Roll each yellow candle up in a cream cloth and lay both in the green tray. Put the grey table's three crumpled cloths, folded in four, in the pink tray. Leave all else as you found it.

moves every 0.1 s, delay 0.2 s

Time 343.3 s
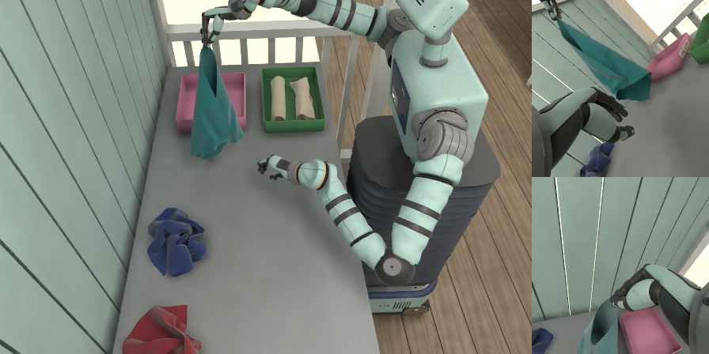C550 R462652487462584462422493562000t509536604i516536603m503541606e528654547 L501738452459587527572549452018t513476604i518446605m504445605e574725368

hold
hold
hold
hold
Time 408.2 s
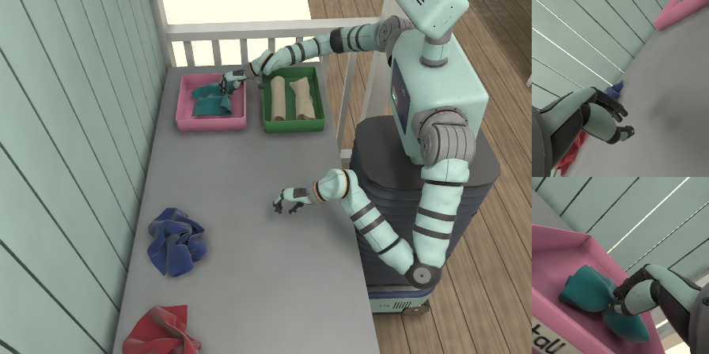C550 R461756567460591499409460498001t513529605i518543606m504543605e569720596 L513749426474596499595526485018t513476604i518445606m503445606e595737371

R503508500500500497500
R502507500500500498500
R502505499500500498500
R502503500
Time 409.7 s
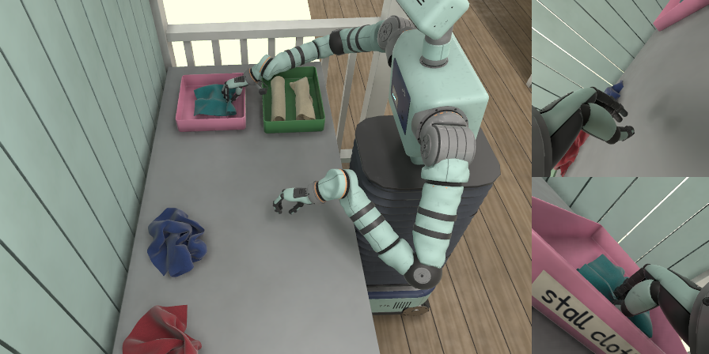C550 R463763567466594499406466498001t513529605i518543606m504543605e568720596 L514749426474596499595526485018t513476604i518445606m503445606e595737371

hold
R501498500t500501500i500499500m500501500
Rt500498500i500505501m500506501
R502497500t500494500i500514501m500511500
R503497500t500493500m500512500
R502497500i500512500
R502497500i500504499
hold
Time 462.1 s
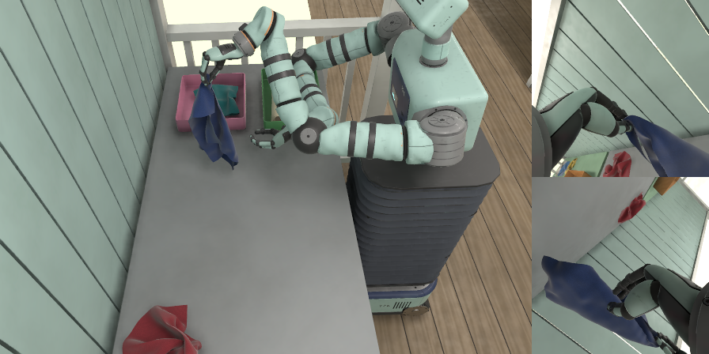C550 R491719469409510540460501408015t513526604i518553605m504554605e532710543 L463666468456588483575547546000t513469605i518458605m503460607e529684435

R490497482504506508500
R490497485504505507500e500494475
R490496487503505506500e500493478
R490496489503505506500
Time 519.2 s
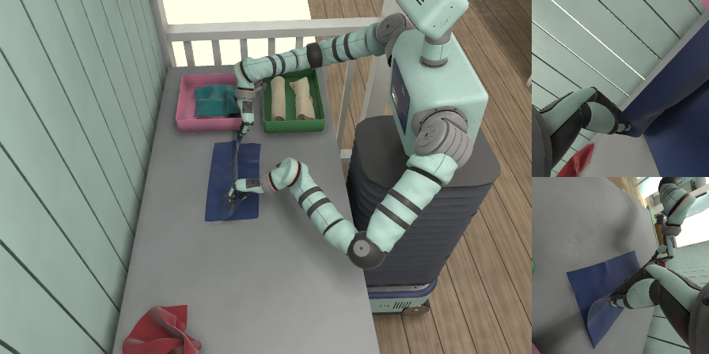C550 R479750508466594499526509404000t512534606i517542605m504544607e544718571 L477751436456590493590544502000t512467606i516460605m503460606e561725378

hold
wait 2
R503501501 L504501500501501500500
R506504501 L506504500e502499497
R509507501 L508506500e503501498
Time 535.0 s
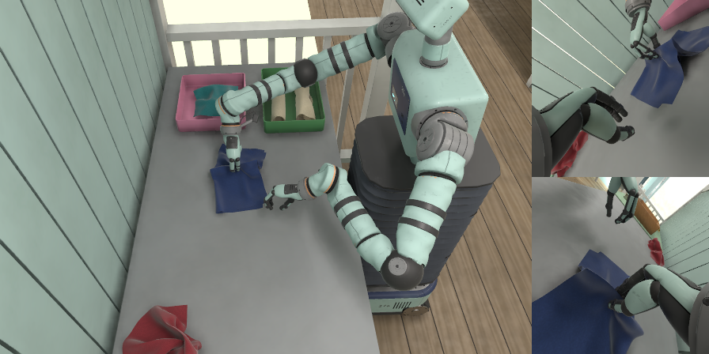C550 R475755473500600500499500400001t513530605i518543606m503543605e533712538 L507750430472596499595527488018t513476604i518445605m503445605e576716361

R501484501
R501488501
R502493501
hold
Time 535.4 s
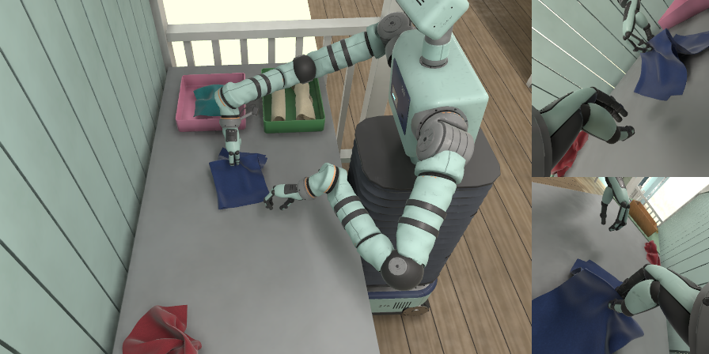C550 R475747473500600500499500400001t513530605i518543606m503543605e531709540 L507750430472596499595527488018t513476604i518445605m503445605e576716361

hold
R501498501
hold
R501498501
R501498502
hold
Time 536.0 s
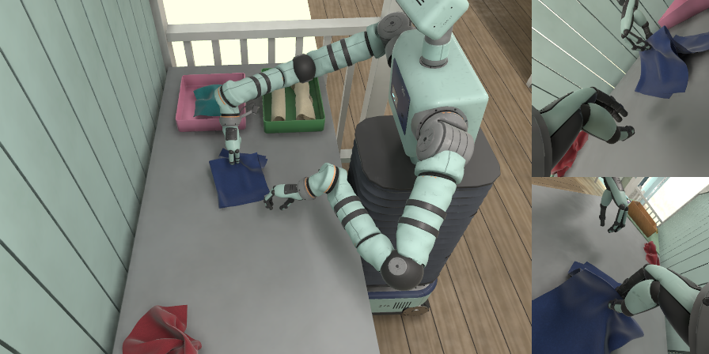C550 R476747473500600500499500400001t513530605i518543606m503543605e531709540 L507750430472596499595527488018t513476604i518445605m503445605e576716361

hold
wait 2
R501493501500501500500
R501488501499501500500
R502482502499501500500
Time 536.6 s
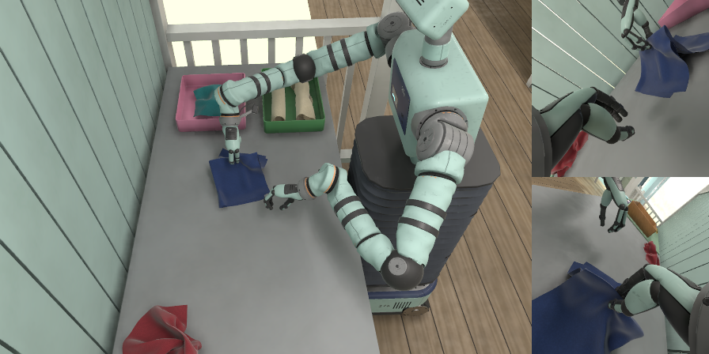C550 R475747473500600500499500400001t513530605i518543606m503543605e531709540 L507750430472596499595527488018t513476604i518445605m503445605e576716361

R502477503499501500500
R502475503499501500500
R502475504499501500500
R503475505499502500500
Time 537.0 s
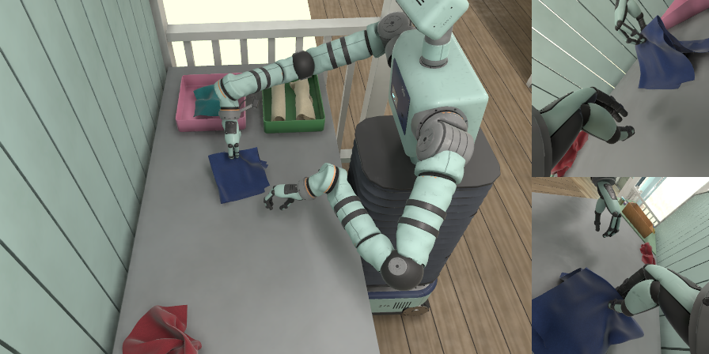C550 R476738474500600498497498400001t513530605i518543606m503543605e530706543 L507750430472596499595527488018t513476604i518445605m503445605e576716361

R503474506498503500500
R502473508498506500500
R501471512498509500500
R501470516497511500500
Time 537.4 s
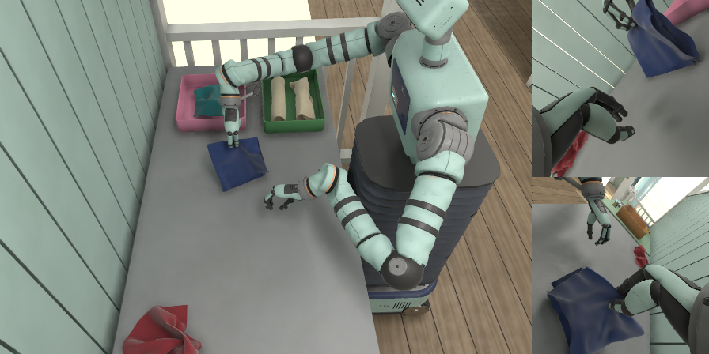C550 R476727476499600496493496400001t513530605i518543606m503543605e529702548 L507750430472596499595527488018t513476604i518445605m503445605e576716361

R501471519497511501500
R500474520497510501500
R499478522497510500500
R497483523496512501500
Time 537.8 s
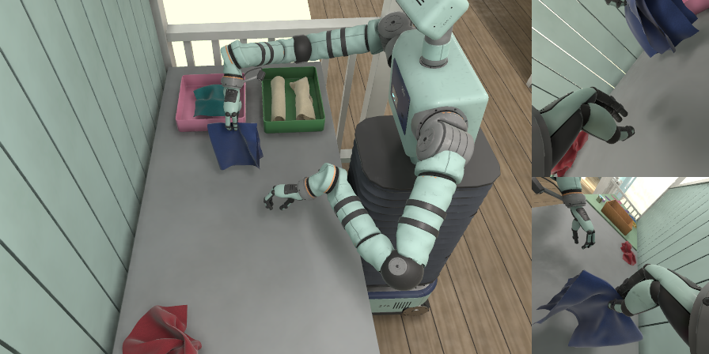C550 R476716481498600493478493403001t513530605i518543606m503543605e529699555 L507750430472596499595527488018t513476604i518445605m503445605e576716361

R496486524496514502500
R494488527495514503500
R492489530495514503500
R490491532495515503500
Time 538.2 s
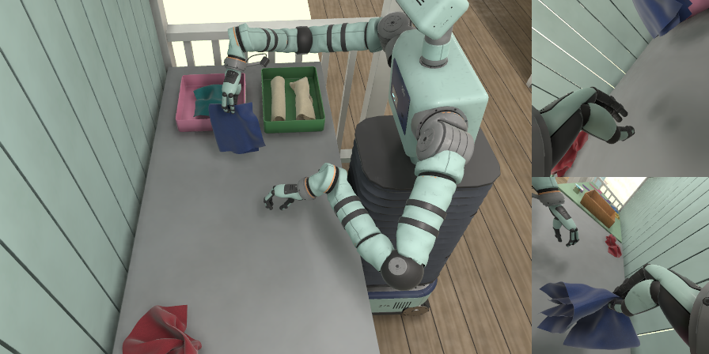C550 R474708493493599487458486410001t513530605i518543606m503543605e533698568 L507750430472596499595527488018t513476604i518445605m503445605e576716361

R488492533495515504500e511507517
R487493533495515504500
R486494532495515503500
R485496531496515504500
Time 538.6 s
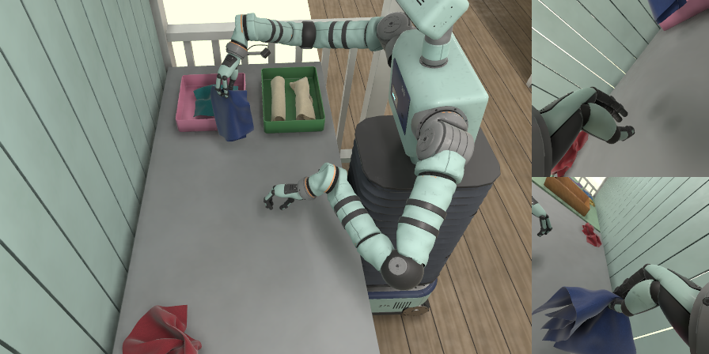C550 R468704507484597482440476424001t513530605i518543606m503543605e538701576 L507749430472596499595527488018t513476604i518445605m503445605e576716361

R485498530496514505500
R484499529496514505500
R482501529497514506500
R480502528498514507500
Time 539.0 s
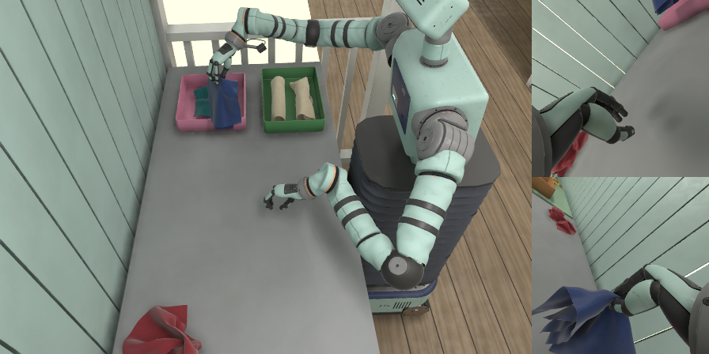C550 R461703519475595480428468438001t513530605i518543606m503543605e541702581 L507750430472596499595527488018t513476604i518445605m503445605e576716361

R479502528498514506500
R478503528497514506500
R479504526497515507500
R480504524498515507500
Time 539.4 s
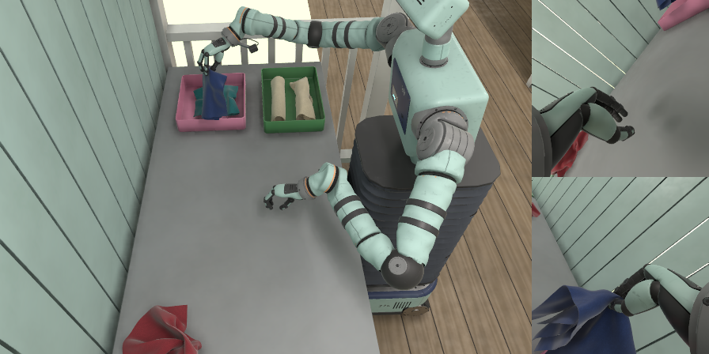C550 R452704532463591482420459457001t513530605i518543606m503543605e544705583 L507750430472596499595527488018t513476604i518445605m503445605e576716361

R482505523498514506500
R484505520498512506500
R486504517499511506500
R488505516499510504500
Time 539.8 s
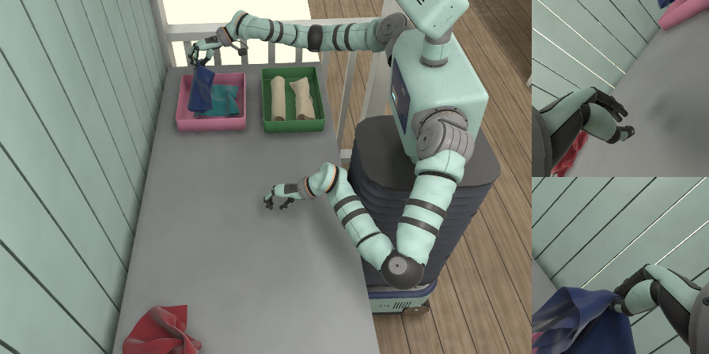C550 R441707544451586488416449479001t513529605i518543606m503543605e545709581 L507750430472596499595527488018t513476604i518445605m503445605e576716361

R489506514500508503500
R490506512500508504500
R492506511500508504500
R495505509500506503500
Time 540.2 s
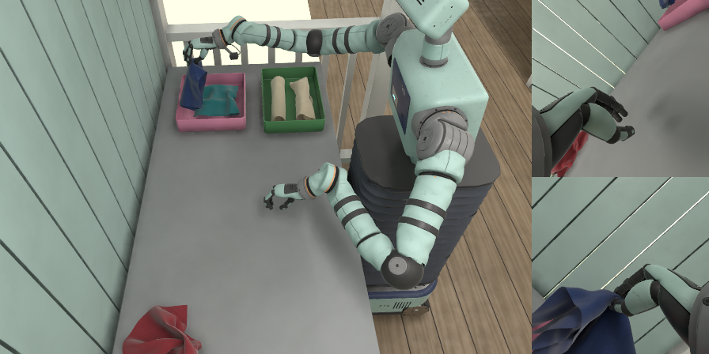C550 R434710552445583494417444491001t513529605i518543606m503543605e544712578 L507750430472596499595527488018t513476604i518445605m503445605e576716361

R497503505500504502500
hold
hold
R501498500
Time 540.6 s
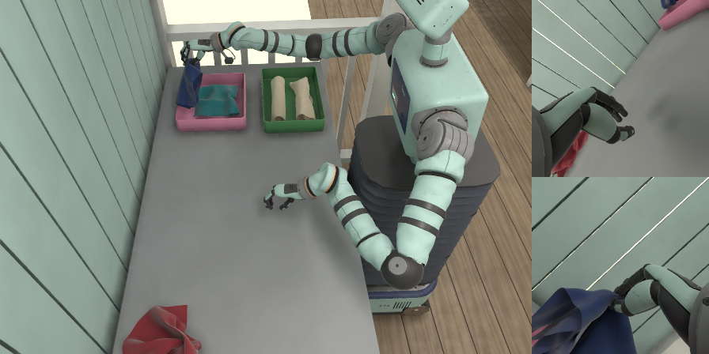C550 R432713555441581498419441498001t513529605i518543606m503543605e544714576 L507750430472596499595527488018t513476604i518445605m503445605e576716361

hold
hold
hold
hold
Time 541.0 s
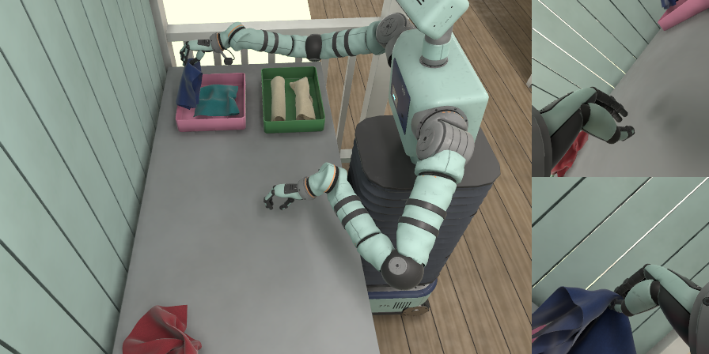C550 R431713555441581499419441498001t513529605i518543606m503543605e544713576 L507750430472596499595527488018t513476604i518445605m503445605e576716361

hold
hold
hold
hold
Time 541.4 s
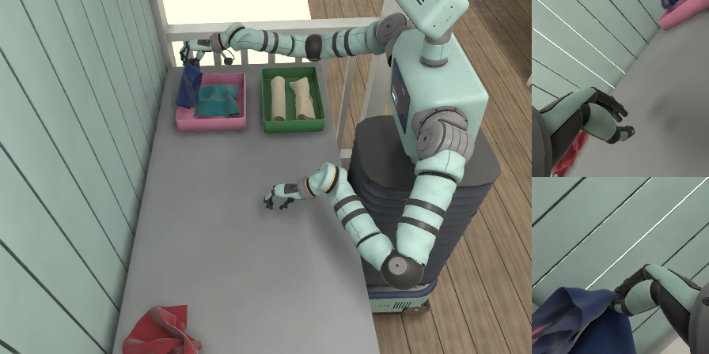C550 R431713555441581499419441498001t513529605i518543606m503543605e544713576 L507750430472596499595527488018t513476604i518445605m503445605e576716361

hold
hold
hold
hold
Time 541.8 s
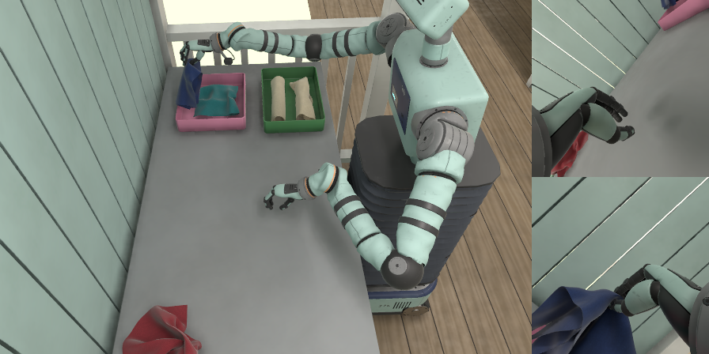C550 R431713555441581499419441498001t513529605i518543606m503543605e544713576 L507750430472596499595527488018t513476604i518445605m503445605e576716361

hold
hold
hold
hold
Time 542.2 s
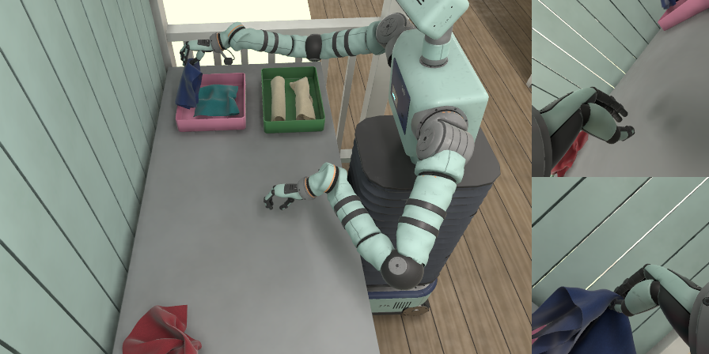C550 R431713555441581499419441498001t513529605i518543606m503543605e544713576 L507750430472596499595527488018t513476604i518445605m503445605e576716361

hold
hold
R506497500500501498500
R512496500500501495500
R517494501500500492500
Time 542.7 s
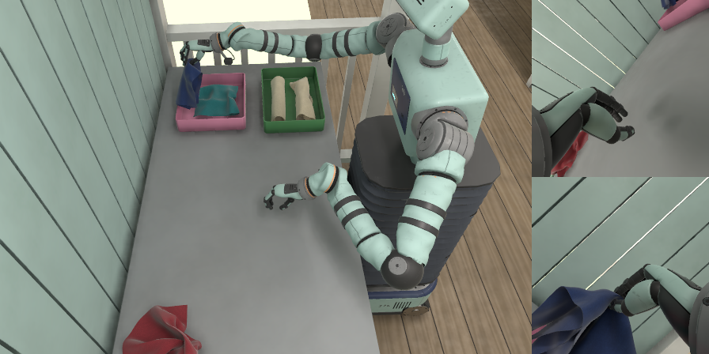C550 R431713555441581499419441498001t513529605i518543606m503543605e544713576 L507750430472596499595527488018t513476604i518445605m503445605e576716361

R520493501500499490500
R521493501500500490500
R521494502500500490500
R520496501500500489500
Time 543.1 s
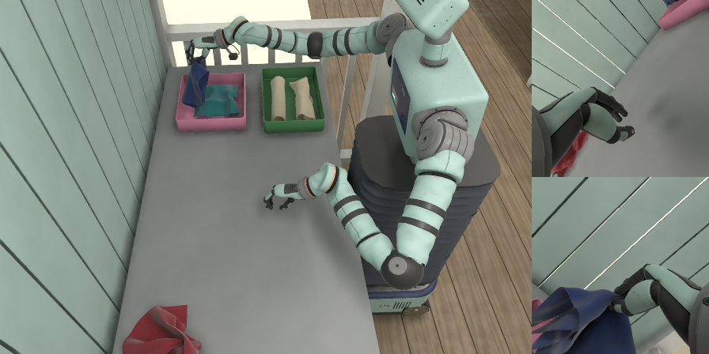C550 R439711555452588499412452498001t513529605i518543606m503543605e545712580 L507750430472596499595527488018t513476604i518445605m503445605e576716361

R520497501500500489500
R519497501500500490500
R519497501501500490500
R518498501500500490500
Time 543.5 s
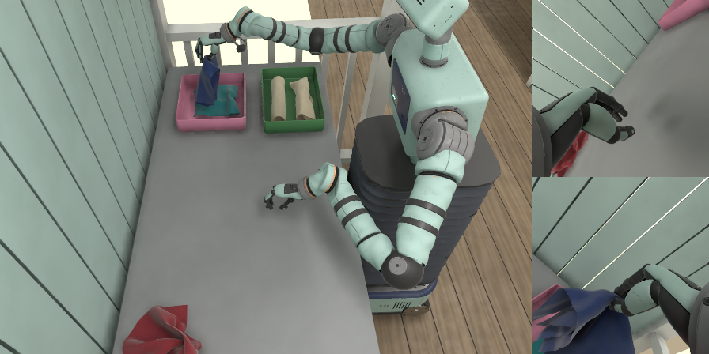C550 R447710556465594499407465498001t513529605i518543606m503543605e546710582 L507750430472596499595527488018t513476604i518445605m503445605e576716361

R518498501500500491500
R518499502500500491500
R517500502500500491500
R516500501500500491500
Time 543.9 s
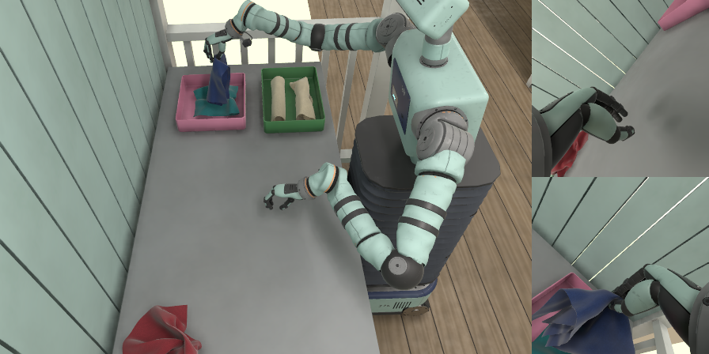C550 R457710557480598500402480498001t513529605i518542606m503543605e547708586 L507750430472596499595527488018t513476604i518445605m503445605e576716361

R515500501500500491500
R513500501500500493500
R509500500500500495500
R505500500500500497500
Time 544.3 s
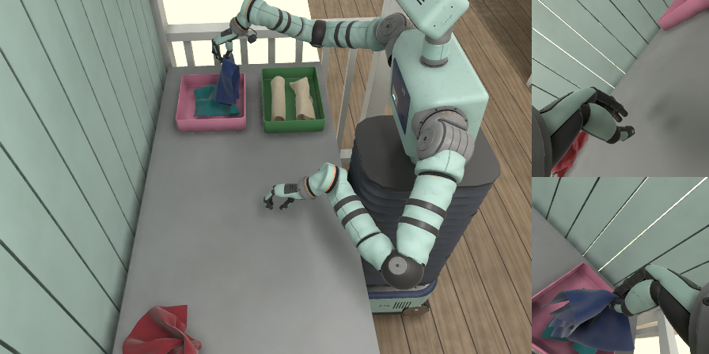C550 R464711557493600500400493498001t513529605i518542606m503543605e548706587 L507750430472596499595527488018t513476604i518445605m503445605e576716361

hold
hold
hold
hold
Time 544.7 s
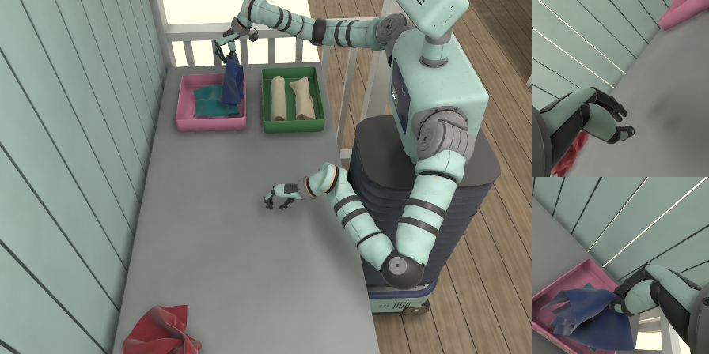C550 R465712557496600500400496498001t513529605i518542606m503543605e548705588 L507750430472596499595527488018t513476604i518445605m503445605e576716361

hold
hold
hold
hold
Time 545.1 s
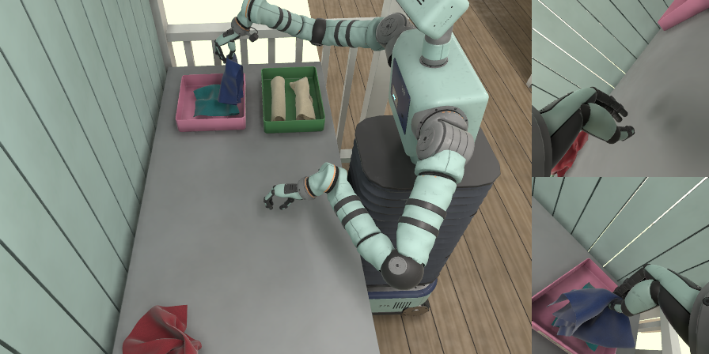C550 R465712557496600500400496498001t513529605i518542606m503543605e548705588 L507750430472596499595527488018t513476604i518445605m503445605e576716361

hold
hold
hold
hold
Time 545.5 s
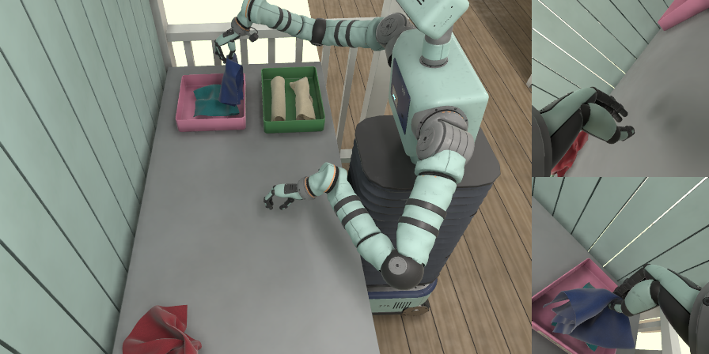C550 R465712557496600500400496498001t513529605i518542606m503543605e548705588 L507750430472596499595527488018t513476604i518445605m503445605e576716361

hold
hold
hold
hold
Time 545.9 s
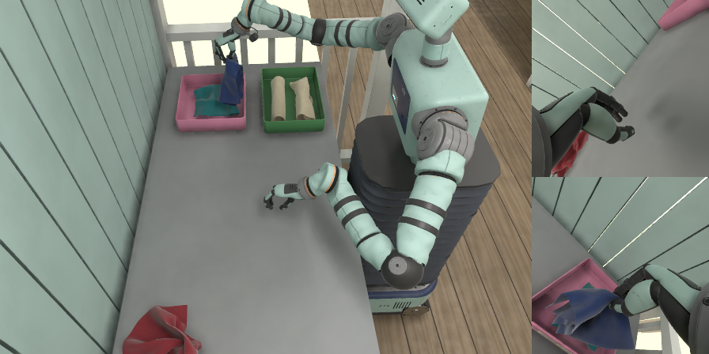C550 R465712557496600500400496498001t513529605i518542606m503543605e548705588 L507750430472596499595527488018t513476604i518445605m503445605e576716361

hold
hold
hold
hold
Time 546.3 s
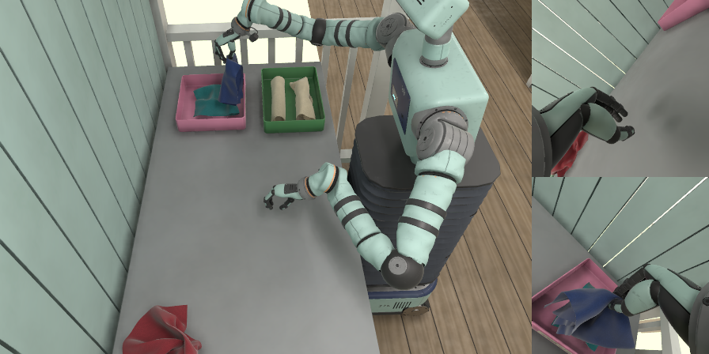C550 R465712557496600500400496498001t513529605i518542606m503543605e548705588 L507750430472596499595527488018t513476604i518445605m503445605e576716361

hold
hold
hold
hold
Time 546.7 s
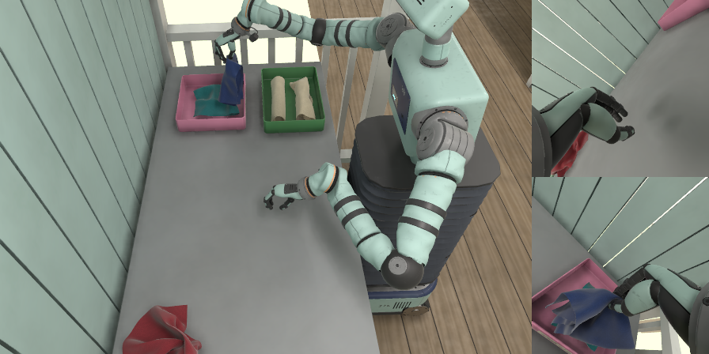C550 R465712557496600500400496498001t513529605i518542606m503543605e548705588 L507750430472596499595527488018t513476604i518445605m503445605e576716361

hold
hold
hold
hold
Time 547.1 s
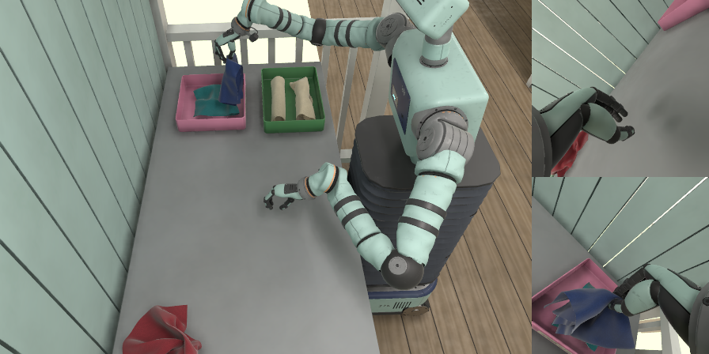C550 R465712557496600500400496498001t513529605i518542606m503543605e548705588 L507750430472596499595527488018t513476604i518445605m503445605e576716361

R502498500
R503500500500503500500
R505502501500507501500
R506504501500511501500
R506505500500514502500
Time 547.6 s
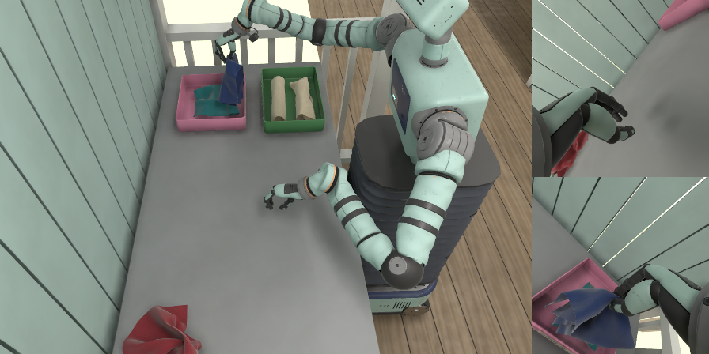C550 R466713558496600500400496502001t513529605i518542606m503543605e548706588 L507750430472596499595527488018t513476604i518445605m503445605e576716361

R505507500500515502500e500508495
R504508500501515501500
R502508499501511502500
R500509499501507503500
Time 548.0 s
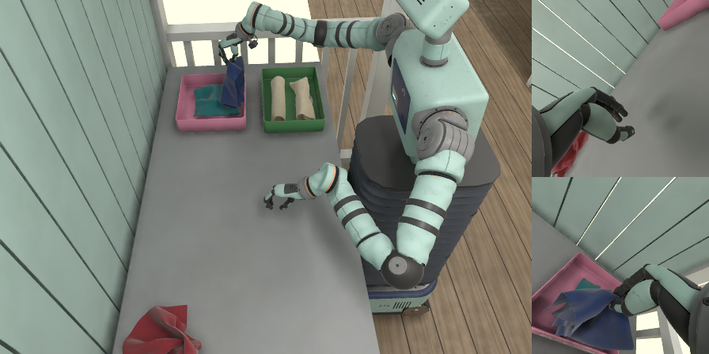C550 R468715558494600501402494520001t513529605i518542606m503543605e549708588 L507749430472596499595527488018t513476604i518445605m503445605e576716361

R499510500501505503500
R498511500501504503500
R496511500501502504500
R494511499502500504500
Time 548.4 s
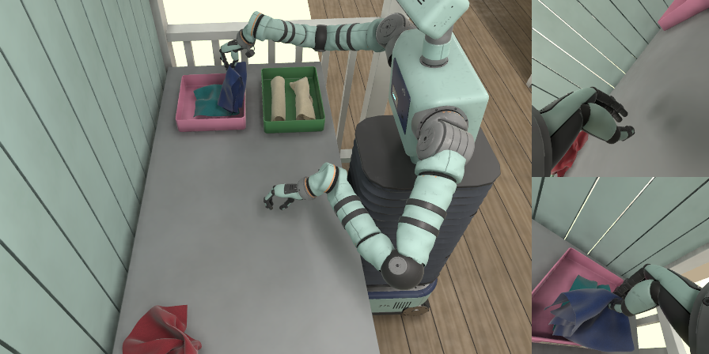C550 R467721558490599504406489533001t513529605i518543606m503543605e550712586 L507750430472596499595527488018t513476604i518445605m503445605e576716361

R491512499502499504500
R488512500501499505500
R487511500501499505500
R487511500502499505500
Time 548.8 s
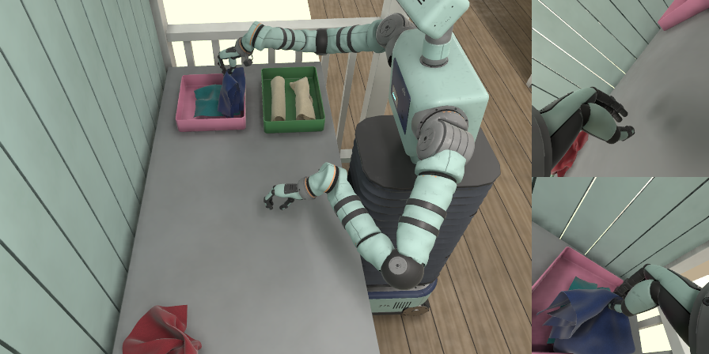C550 R464726558485599506407484534001t513529605i518542606m503543605e551714585 L507750430472596499595527488018t513476604i518445605m503445605e576716361

R487511499502498505500
R487511499501497505500
R488511500501497505500
R489511500501498505500
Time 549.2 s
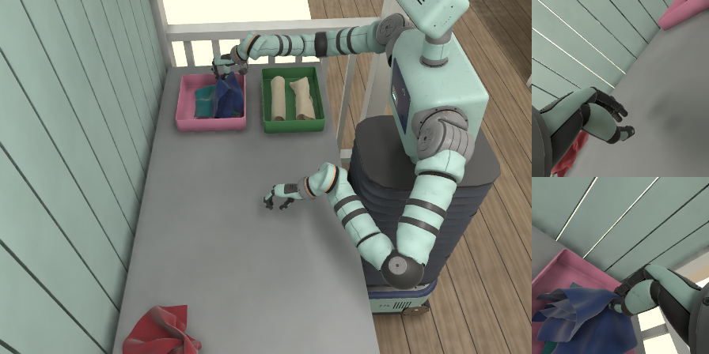C550 R457732558478597508408477531001t513529605i518542606m503543605e550716583 L507750430472596499595527488018t513476604i518445605m503445605e576716361

R488510500501498505500
R488510500502497505500
R488511500502497505500
R488510500501497504500
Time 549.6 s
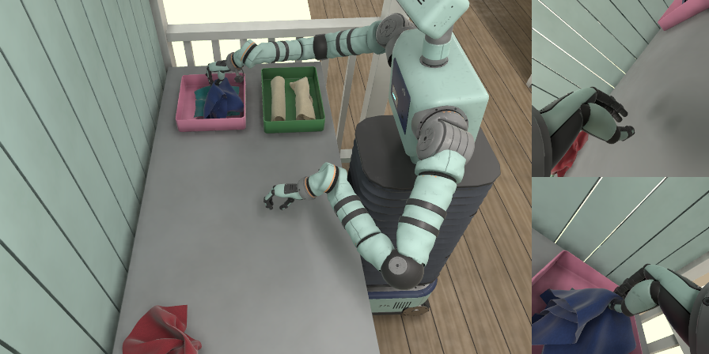C550 R450738557470595509409469527001t513529605i518543606m503543605e550717581 L507750430472596499595527488018t513476604i518445605m503445605e576716361

R490507499501497503500
R494505499500498503500
R498502500
R501499500500500501500
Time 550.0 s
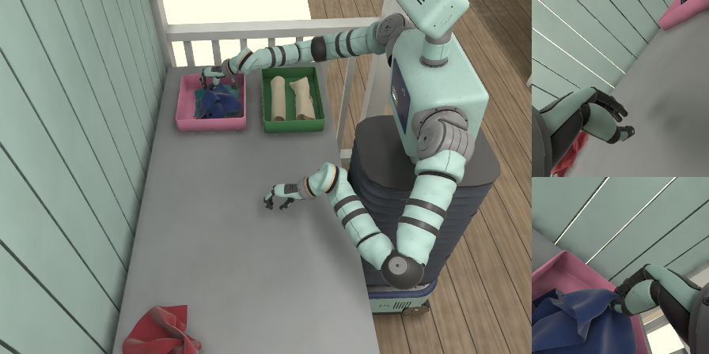C550 R444743557465593509410464522001t513529605i518543606m503543605e549718580 L507750430472596499595527488018t513476604i518445605m503445605e576716361

R501498500
hold
hold
R503495500500500499500
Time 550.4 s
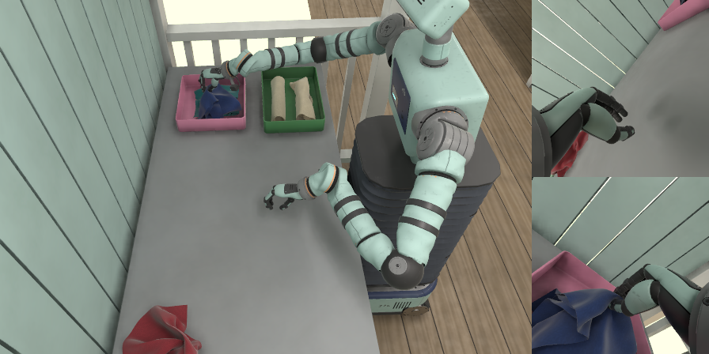C550 R444743557463593509410462522001t513529605i518543606m503543605e549718579 L507750430472596499595527488018t513476604i518445605m503445605e576716361

R505491500499499497500
R507486500499498496500
R508482499499498495500
R508480499499498494500
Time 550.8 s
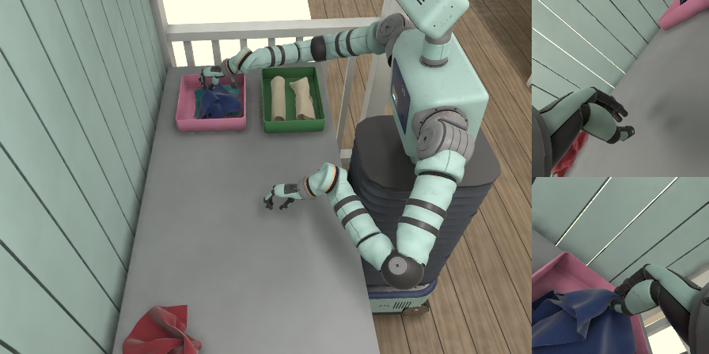C550 R445741557466594508409465521001t513529605i518543606m503543605e549717580 L507750430472596499595527488018t513476604i518445605m503445605e576716361

R507479498498497494500
R507478498498496494500
R506475499499496494500e493483504
R506472499500495494500
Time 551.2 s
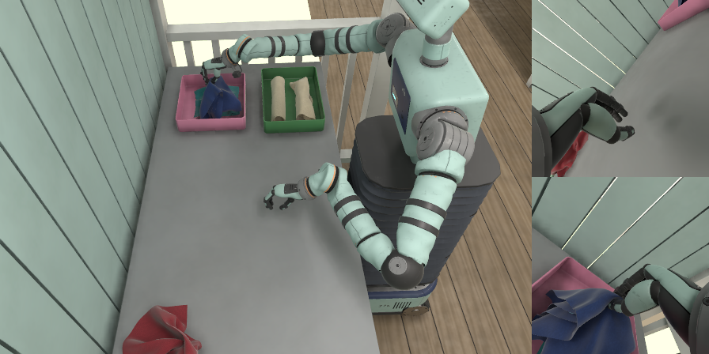C550 R449732556475597504405475517001t513529605i518543606m503543605e547712583 L507750430472596499595527488018t513476604i518445605m503445605e576716361

R505470499500494494500
R505468498499494494500
R505468499499494495500
R505470498499493495500
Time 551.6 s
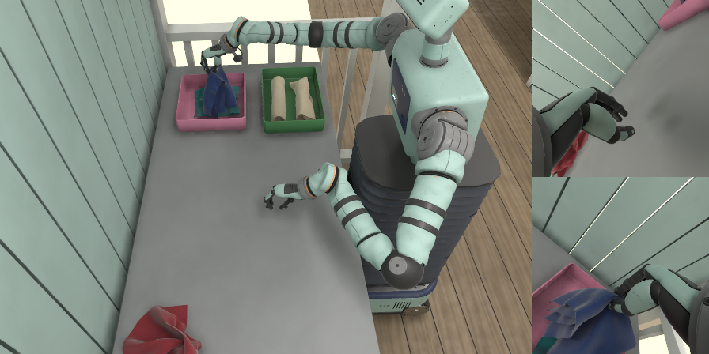C550 R451721556483598503402482510001t513529605i518543606m503543605e545706584 L507750430472596499595527488018t513476604i518445605m503445605e576716361

R506473498499493495500
R507480497500494495500
R508486495500494495500
R509490488500493496500
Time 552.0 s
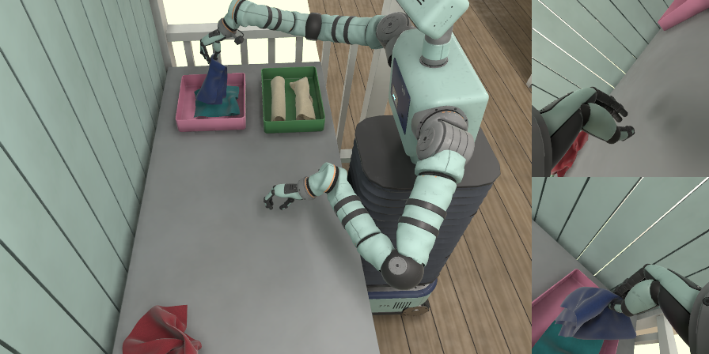C550 R453709555491600500400491499001t513529605i518542606m503543605e542697584 L507750430472596499595527488018t513476604i518445605m503445605e576716361

R510492480500492498500
R511493472500492498500
R511494466500492498500
R511495463500492498500
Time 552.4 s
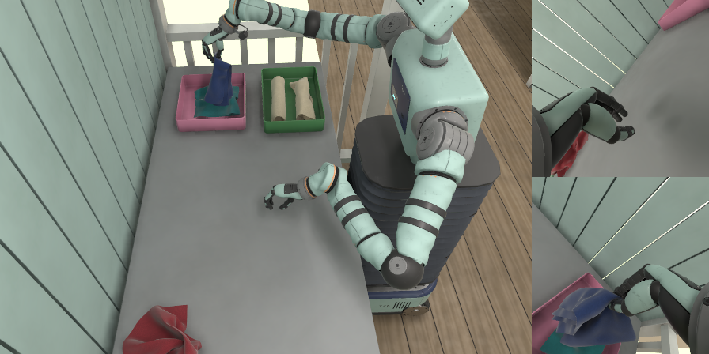C550 R457705546496600500401496487001t513529605i518543606m503543605e540695583 L507750430472596499595527488018t513476604i518445605m503445605e576716361

R511495461500493498500
R510496463500493498500
R509497466500492498500
R509498469500493498500
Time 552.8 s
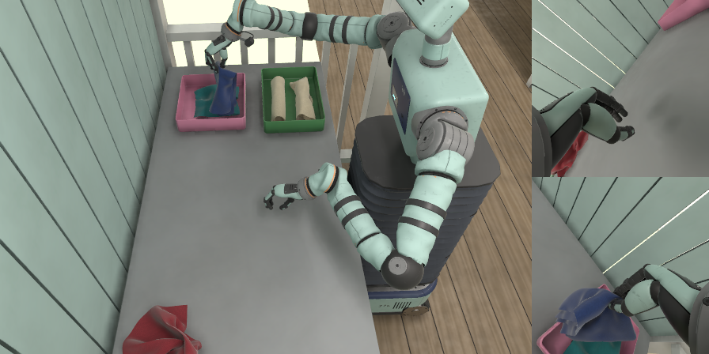C550 R462704529498600500403499476001t513529605i518542606m503543605e536694577 L507750430472596499595527488018t513476604i518445605m503445605e576716361

R509500471500494499500
R509502473500494500500
R509502474500493500500
R508504474499493500500
